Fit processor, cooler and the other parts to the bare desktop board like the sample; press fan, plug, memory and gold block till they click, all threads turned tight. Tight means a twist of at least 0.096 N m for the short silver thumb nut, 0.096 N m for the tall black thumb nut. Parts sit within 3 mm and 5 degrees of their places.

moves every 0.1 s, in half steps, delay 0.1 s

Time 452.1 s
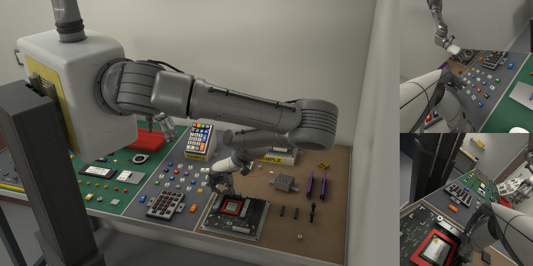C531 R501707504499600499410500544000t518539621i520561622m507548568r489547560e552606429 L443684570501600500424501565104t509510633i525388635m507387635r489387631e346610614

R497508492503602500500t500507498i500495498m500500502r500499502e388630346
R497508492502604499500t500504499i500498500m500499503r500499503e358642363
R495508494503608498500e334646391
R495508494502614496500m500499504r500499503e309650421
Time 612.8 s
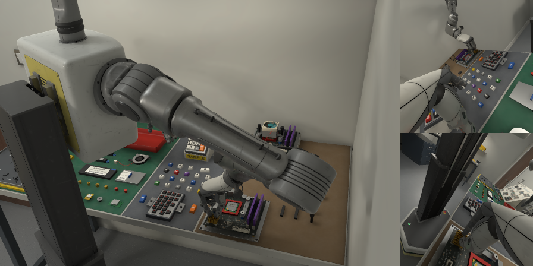C531 R493705477498600501407498536000t517539634i517561636m507547580r489543571e539614397 L444684569501600500424500565104t509510633i525388635m507387635r489387631e346609614

R499526498
Ri500501500
R500518497500500503500t499496501i499506500
R500504497t499495501i499508500
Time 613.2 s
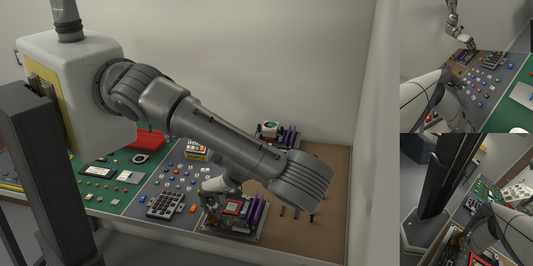C531 R493705477499600501407499536000t517539634i517561635m507547580r489543571e538614397 L443684569501600500424501565104t509510633i525388635m507387635r489387631e346610614

R500496497t499493501i499508500
R499490498t499492501i500503500
R498488497i500499500
Rt500501500
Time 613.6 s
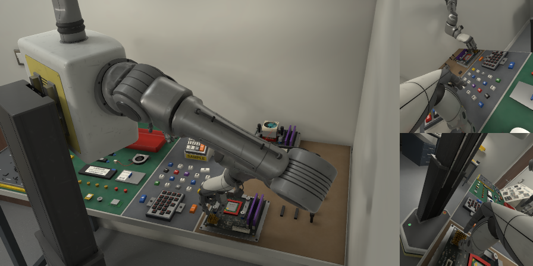C531 R493704477497600500407497536009t516532635i517568635m507547580r489543571e539613397 L444684570500600500424500565104t509510633i525388635m507387635r489387631e346610614

R497494500
hold
hold
hold
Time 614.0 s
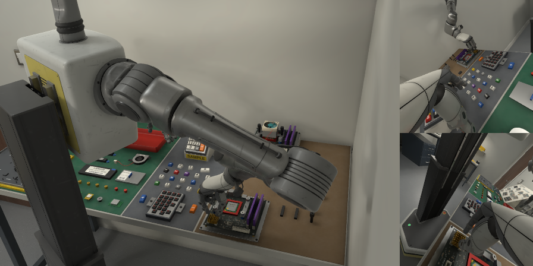C531 R493703477497600501407497536007t516534635i517567635m507547580r489543571e539613397 L444684570500600500424500565104t509510633i525388635m507387635r489387631e346610614

hold
R513488508500512500500t500498499i500502500
R531478519500528500500t499495499i499505500
R559470536502548499500t499492500i500508500
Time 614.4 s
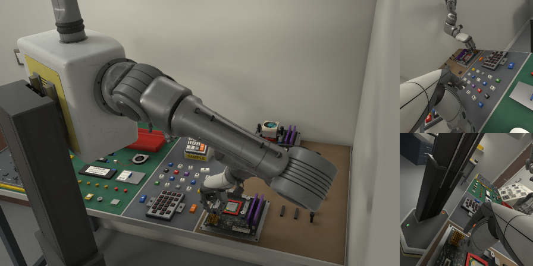C531 R495702478497600501409497541008t516533634i517568635m507547580r489543571e539612396 L444684570500600500424500565104t509510633i525388635m507387635r489387631e346610614

R578470550502564499500t498490500i499510500
R595470559500576500500t498489500i500511500
R603476566500584500500t498489500i500511500
R605484570502586499500t498489500i500511500
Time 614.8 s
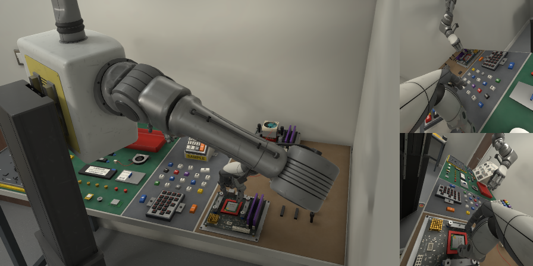C531 R511696489498600501437498577027t514521634i516581635m507547580r489543571e538609392 L444684569500600500424500565104t509510633i525388635m507387635r489387631e346610614

R605492570502586496500t498490500i500510500
R603500566500584497500
R597504563500582497500
R590508559502574496500
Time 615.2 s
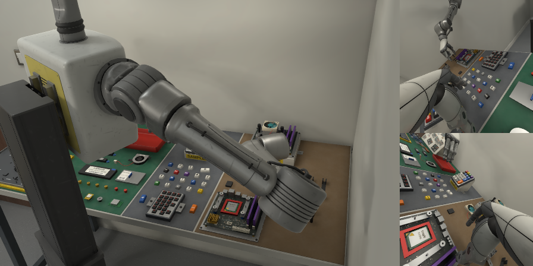C531 R533695503498600501491498600044t512510634i516592635m507547580r489543571e533620392 L444684569500600500424500565104t509510633i525388635m507387635r489387631e346609614

R580512553502566496500
R574514547500562497500
R570516545500560497500
R561514540499552496500
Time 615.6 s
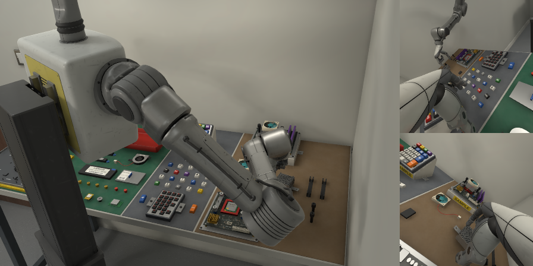C531 R549697514499600502536498593044t512509634i516592635m507547580r489543571e526639401 L444684570500600500424500565104t509510633i525388635m507387635r489387631e346610614

R545512531499540496500
R525510517500522497500
R509510506500508497500
R500506500
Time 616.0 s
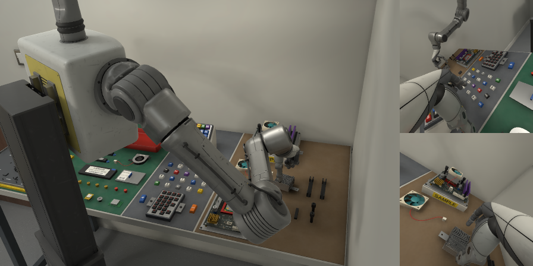C531 R558700519501600502557498582044t512509634i516592635m507547580r489543571e521649411 L444684570500600500424500565104t509510633i525388635m507387635r489387631e346610614

R498504497
hold
hold
hold
R498510501
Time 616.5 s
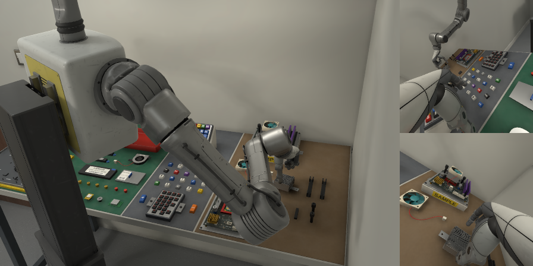C531 R558701519501600502557498582044t512509634i516592635m507547580r489543571e520649411 L444684570500600500424500565104t509510633i525388635m507387635r489387631e346610614

R498522501500498500500
R497528500
R499526498
R499520498
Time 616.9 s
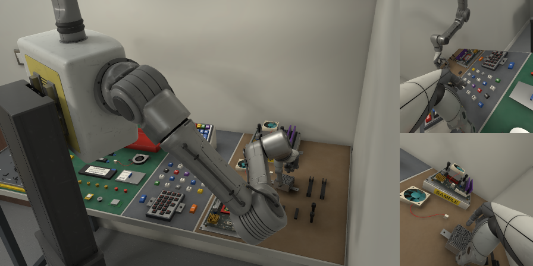C531 R558705519501600502556498583044t512509634i516592635m507547580r489543571e519650412 L444684570501600500424500565104t509510633i525388635m507387635r489387631e346610614

R499514498t500501500i500498500
R499508498t501504500i500494500
R499502498
Ri500495500
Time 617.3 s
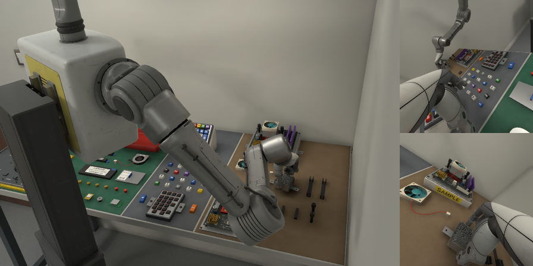C531 R558708519501600502556498583040t512512634i516588635m507547580r489543571e518652413 L444684570500600500424500565104t509510633i525388635m507387635r489387631e346610614

Rt500502500i500495500
Rt500502500i500495500
Ri500495500
Rt500502500i500501500
Rt500505499i501493499m500500499
Rt501513499i502485498m500500496r500500497
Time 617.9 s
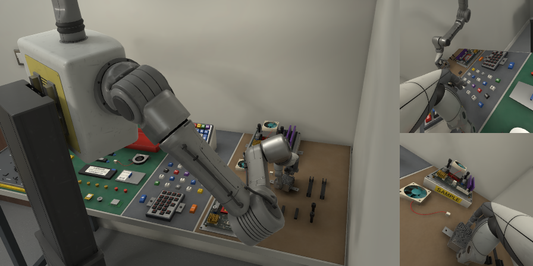C531 R558708520501600502556498583036t513514634i516584635m507547580r489543571e518652413 L444684570500600500424500565104t509510633i525388635m507387635r489387631e346610614

R499496498t501520497i502478496
R495482496t501520497m500500497r500500497
R490464493500498500500t502523496i502478495m500500497r500500497
R478442486500496500500t501523496m500500497r500500497
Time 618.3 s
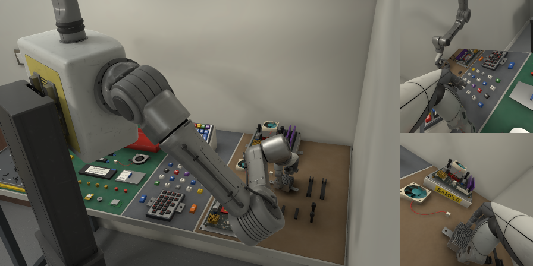C531 R557708519501600502556498583033t513515634i516581635m507547576r489543568e518652412 L444684570500600500424500565104t509510633i525388635m507387635r489387631e346610614

R462428478500494500500t501522496m500500497r500500497
R436434463500492500500t501522496m500500497r500501497
R411452449500488500500t501522496m500500497r500501497
R394476439498486501500t501522496m500500497r500501497
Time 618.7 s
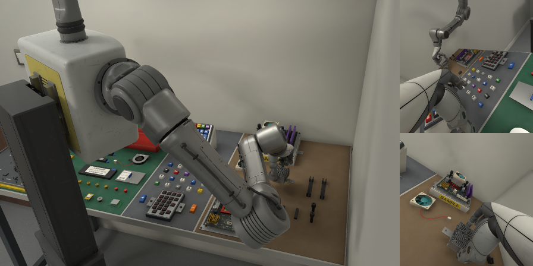C531 R550695515502600502553497585033t513515634i517581635m507547572r489543564e519648405 L444684570500600500424500565104t509510633i525388635m507387635r489387631e346609614

R389490435498484501500t501522496m500500497r500501498
R389500435500484503500t501522496m500501498r500501499
R391500436500486503500t501522496m500501498r500502499
R394500439500486500500t501522496
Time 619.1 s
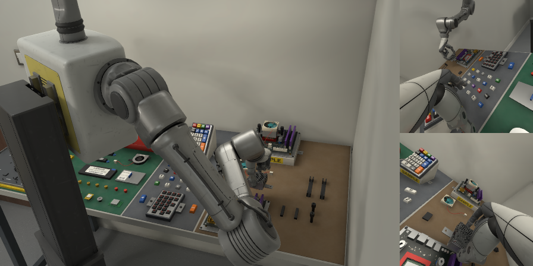C531 R529692502502600502544498590033t513515634i517581635m507548569r489545561e511646391 L444684569501600500424500565104t509510633i525388635m507387635r489387631e346609614

R403504445500486500500t501522496e454488444
R432516461498490501500t501522496e465492461
R464528477t501522496e474500482
R487526492t501522497
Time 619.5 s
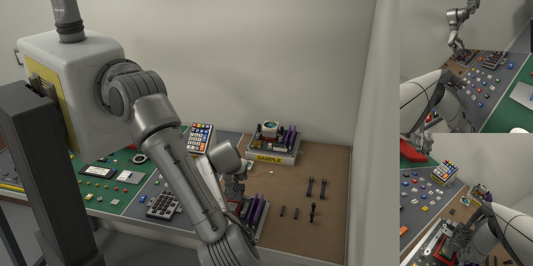C531 R510694492502600502536498593034t513515634i517581635m507548567r489547560e500645379 L443684569501600500424500565104t509510633i525388635m507387635r489387631e346610614

R495518496t501522497
R497506500501498502500t502522496
R499502498t502523496
R499500498500500500500t502523496
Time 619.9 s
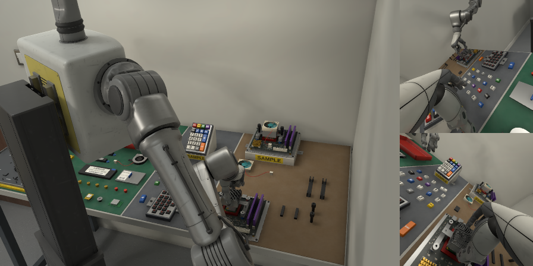C531 R508698491501600502535498594034t513515634i517581635m507549567r489547560e498645378 L444684570500600500424500565104t509510633i525388635m507387635r489387631e346610614

Rt502522496
Rt502522496
Rt502522496
Rt502522496
Rt502522496
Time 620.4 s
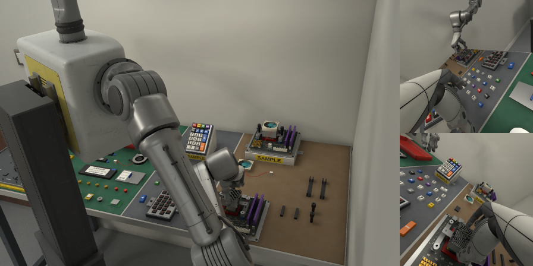C531 R508698491501600502535498594034t513515634i517581635m507548567r489547560e498645378 L444684570500600500424500565104t509510633i525388635m507387635r489387631e346610614

Rt502522496
R499500498500500497500t502522496
R499504498500502497500t502522496
R499508498t502522496
R499510498t502522496
R499512498t502522496
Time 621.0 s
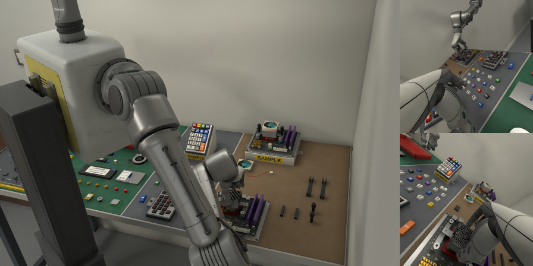C531 R509700491502600502536498593034t513515634i517581635m507549567r489547560e496646379 L444684570500600500424500565104t509510633i525388635m507387635r489387631e346610614

R499512498t502522496
R499508498t502522496
Rt502522496
R499500498t502522496
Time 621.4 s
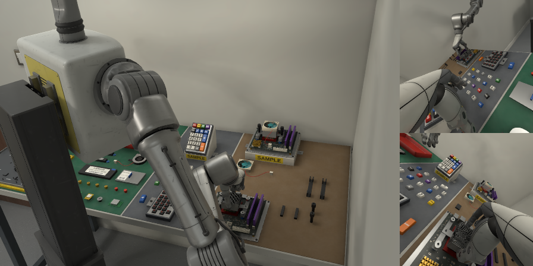C531 R509702491502600502536498593034t513515634i517581635m507549567r489547560e495647379 L444684570500600500424500565104t509510633i525388635m507387635r489387631e346610614

Rt502522496
Rt502522497
Rt502522497
Rt502522496
Rt502522496
R499500498t501517498i501484497
Rt500506500i500494500
Rt500499500i500501500
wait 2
Rt500499500i500501500
Rt499497500i500503500
Rt499494500i500508500m500499504r500499503
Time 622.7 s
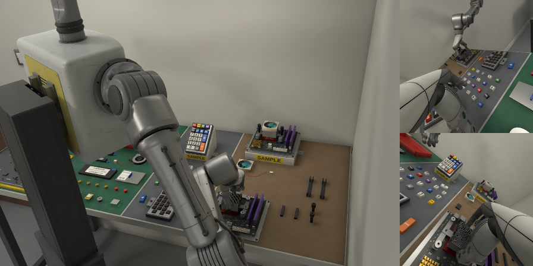C531 R509703491502600502536498593037t512513634i516584635m507549567r489547560e495647379 L444684570500600500424500565104t509510633i525388635m507387635r489387631e346610614

Rt499497500m500499506r500499506
Rt500499500i500504500m500500506r500499506
R499494498t500502500m500500507r500499506
R502476499m500500506r500498505
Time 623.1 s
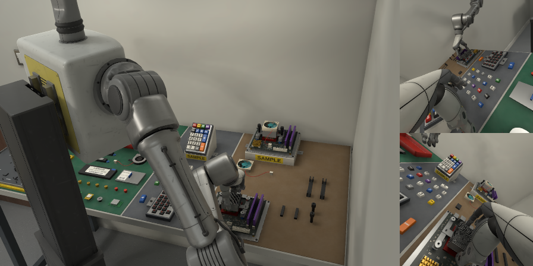C531 R509703491502600502536498593045t512509634i516591635m507548573r489545566e495647379 L444684570501600500424500565104t509510633i525388635m507387635r489387631e346610614

R508458497m500499505
R524462492
R536476489r500500501
R529490489
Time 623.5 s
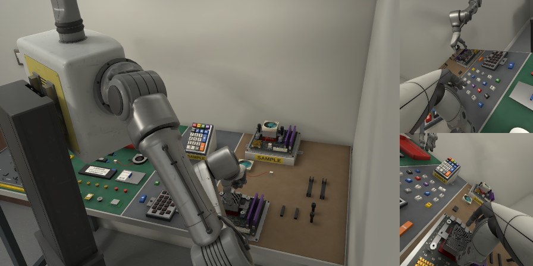C531 R512696490502600502536498593043t512510634i516591635m507547580r489543571e500643377 L444684570501600500424500565104t509510633i525388635m507387635r489387631e346610614

R511496495
hold
R497498500
hold
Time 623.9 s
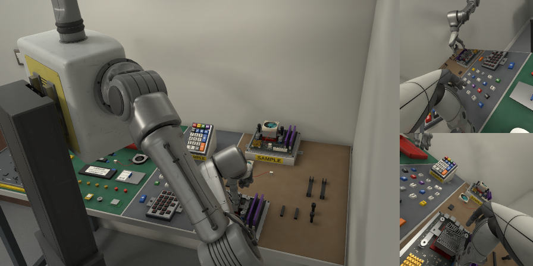C531 R515695489502600502536498593042t512510634i516591635m507547580r489543571e501641377 L444684569500600500424500565104t509510633i525388635m507387635r489387631e346610614

Rt500498501i500503501
Rt499492501i500510501
Rt498485500i500516500
Rt497483498i500516498
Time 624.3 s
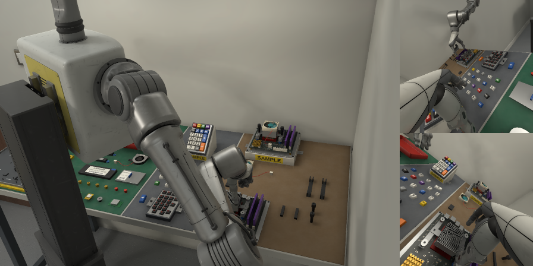C531 R515695489502600502536498593048t511507635i516596636m507547580r489543571e501641377 L444684570500600500424500565104t509510633i525388635m507387635r489387631e346610614

hold
hold
hold
hold
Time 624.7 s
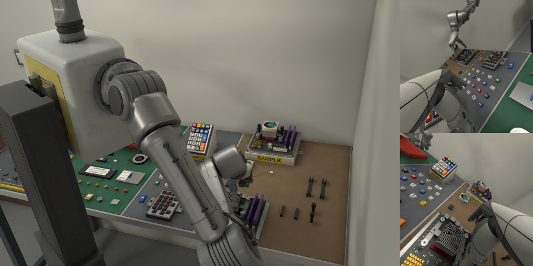C531 R515695489502600502536498593072t509490633i516610635m507547580r489543571e501641377 L444684570500600500424500565104t509510633i525388635m507387635r489387631e346610614

R517494493500506500500t501505501i500499501
R536488489500510500500t501508501i500495501
R548484485500512500500t502510501i500492501
R553484484502514499500t502510500i500491500
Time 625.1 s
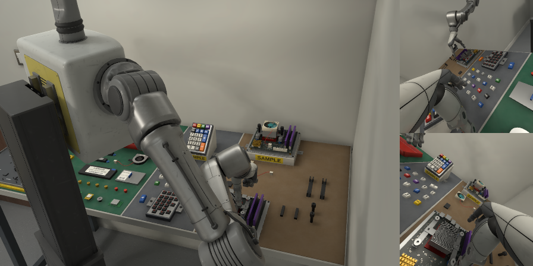C531 R519694488502600502540498592064t510497634i516606636m507547580r489543571e502640376 L444684570501600500424500565104t509510633i525388635m507387635r489387631e346610614

R556486482500514500500t502510499i500490500
R556488482500514500500t502510495i500490497
R556490482500516500500t502510492i500490493
R554492483500516500500t503510490i500491491
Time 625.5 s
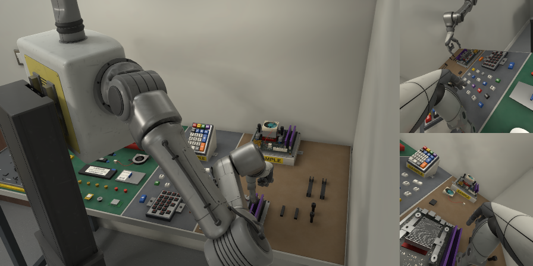C531 R531692485501600502549498587042t512511631i516592634m507547580r489543571e505636375 L444684570500600500424500565104t509510633i525388635m507387635r489387631e346610614

R556494482499514498500t502510493i500491491
R555496484499514498500t502510497i501491495
R556500482500516500500t501507499i501490498
R554502483502516499500i501494499e511492502
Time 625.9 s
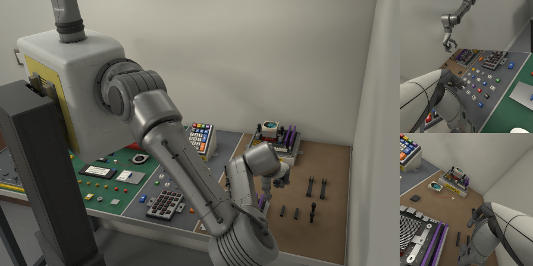C531 R543691481501600501558498581023t515524623i517579624m507547580r489543571e507633374 L444684570500600500424500565104t509510633i525388635m507387635r489387631e346610614

R554506483500514497500i500494500e510494503
R553508484499514498500t500503500i500495500
R545510487500512500500t501504500
R538512487500510500500t501505500
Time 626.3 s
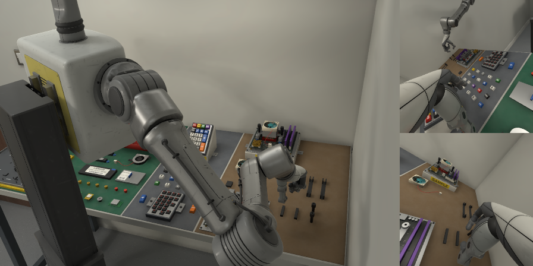C531 R554693478501600501566498575016t516527622i518572624m507547580r489543571e509632374 L444684569500600500424500565104t509510633i525388635m507387635r489387631e346609614

R535514487500510500500t500504499i501496499r500500499
R533516488499510498500t500501500i500500499r500500501
R532520489500510497500i500501500r500500501
R532522489502508499500
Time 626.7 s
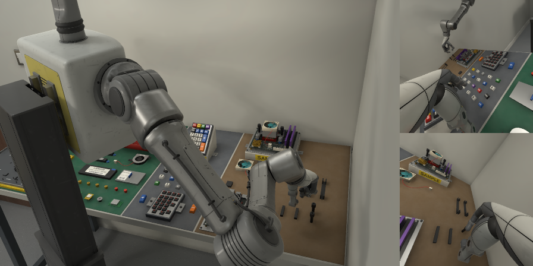C531 R562697476502600501572498570012t516531622i518570623m507547580r489543572e509634376 L444684569500600500424500565104t509510633i525388635m507387635r489387631e346610614

R532522489500508500500
R532520489500508500500r500500499
R530520490500510500500
R526520491500508500500
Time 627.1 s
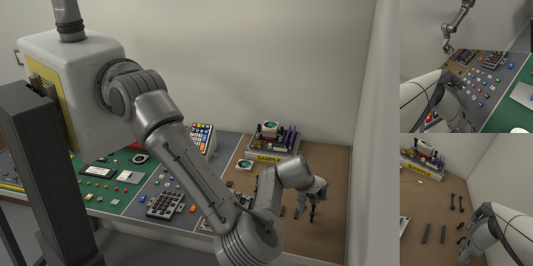C531 R569701474501600501576498565012t516530622i518571624m507547580r489543571e510636379 L444684569500600500424500565104t509510633i525388635m507387635r489387631e346610614

R516516495
R506510498499502498500
R499504498
R498502497
